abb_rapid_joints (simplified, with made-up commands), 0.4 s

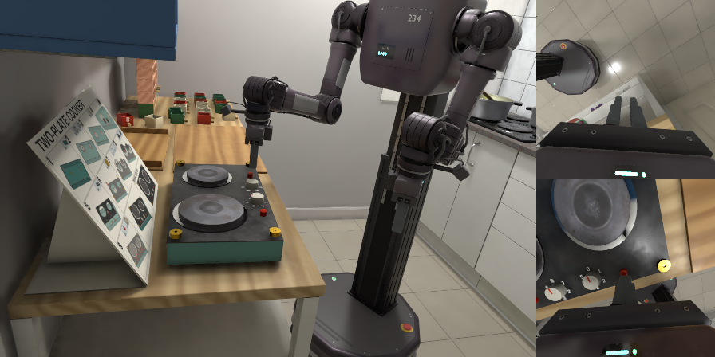R joints 15 -5 -5 92 -13 -108 -117, 517 -150 104, 0 0 -100, -71 -70 0, 0. L joints 8 -6 17 104 -22 -111 -64, 467 283 106, 0 0 -100, 93 37 0, 15. Torso joints 864. Base. Camera 1185 600 496, -64 -66 -40, -74 67 10
T_ROB_R: MoveAbsJ [15.5,-5.4,-4.5,92.2,-13.0,-108.4,-116.7], v10, fine, tool0;
T_ROB_R: g_MoveTo 0.0;
T_ROB_L: MoveAbsJ [8.4,-5.6,17.0,103.6,-21.6,-111.4,-64.4], v10, fine, tool0;
T_ROB_L: g_MoveTo 14.6;
Set_torso [863.6];
Set_base [0.0,0.0,0.0];

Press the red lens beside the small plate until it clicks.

T_ROB_R: MoveAbsJ [3.7,-6.4,-7.1,107.9,-15.6,-113.0,-117.1], v200, fine, tool0;
T_ROB_R: g_MoveTo 0.2;
T_ROB_L: MoveAbsJ [8.4,-5.6,17.0,103.5,-21.6,-111.3,-64.4], v10, fine, tool0;
Set_base [0.0,-0.1,0.0];
